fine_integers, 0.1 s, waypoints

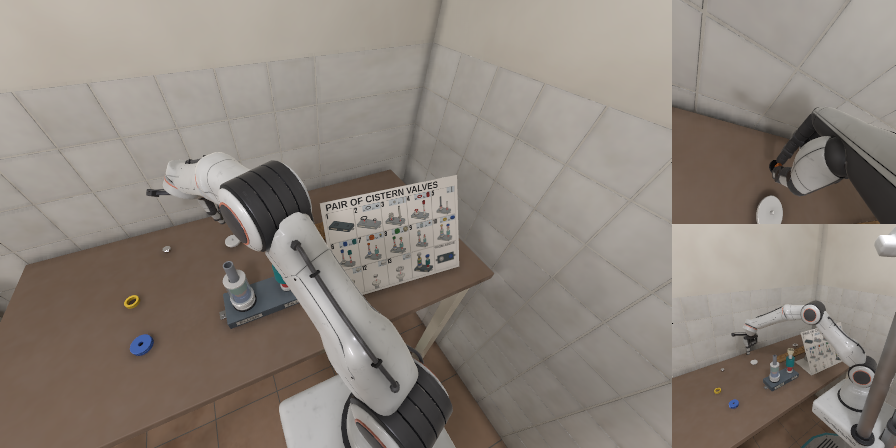R 798 219 80, 1 0 -100, 93 -38 1, 0, tips 21 53 176, 23 79 178, 9 63 95, -14 59 84, -31 58 76. Base. Camera 18 126 737, 64 -28 -71, -40 -92 0
79831,21876,7990,26027,17538,119,0,2107,5323,17642,2296,7935,17837,918,6296,9462,-1396,5945,8380,-3073,5808,7610,0,0,0

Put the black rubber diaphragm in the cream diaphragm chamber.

71817,18556,15692,26795,16410,47,82,2208,5888,17527,2369,7483,17702,912,6283,9431,-1408,5969,8346,-3020,5809,7605,-5,-4,-1
